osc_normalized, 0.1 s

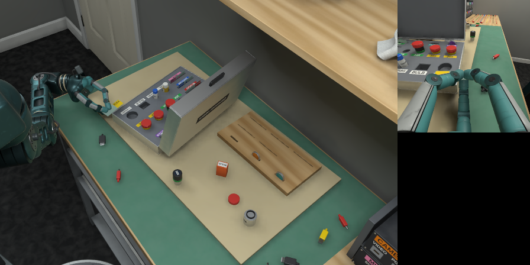R 467 150 940, -2 -97 -25, -86 14 -48, 0, tips 0 -7 152, 6 4 152, -8 5 153. Base. Camera -150 -642 1900, 55 37 -75, 58 -82 1

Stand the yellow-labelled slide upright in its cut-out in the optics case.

[0.085, -0.056, 0.031, 0.107, -0.021, 0.001, 1.00, 0.000, 0.000, 0.000, 0.000, 0.000, 0.000, 0.000, 0.000, 0.000, 0.000, 0.000, 0.000]
